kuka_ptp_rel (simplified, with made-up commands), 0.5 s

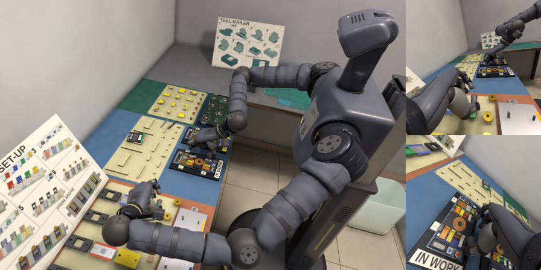R joints 71 16 -95 114 31 -95 99, 458 25 23, 4 0 -100, 100 -2 4, 28, tips 16 17 107, 16 77 107, 6 44 74, -10 40 66, -21 39 59. L joints 42 42 -21 58 113 -100 -56, 521 307 69, -34 -53 -78, -43 82 -38, 5, tips 17 -33 106, 18 -62 108, 6 -43 75, -10 -40 66, -21 -39 59. Torso joints 641. Base. Camera 330 800 790, 13 -75 -65, -96 -25 10

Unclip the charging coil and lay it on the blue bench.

R: PTP_REL {A1 -1.07, A2 0.12, A3 -0.89, A4 -0.59, A5 -1.41, A6 0.88, A7 0.27}
R: GRIP(28.7)
L: PTP_REL {A1 -0.02, A2 0.01, A3 0.01, A4 0.05, A5 0.01, A6 0.02, A7 0.02}
L: GRIP(4.9)
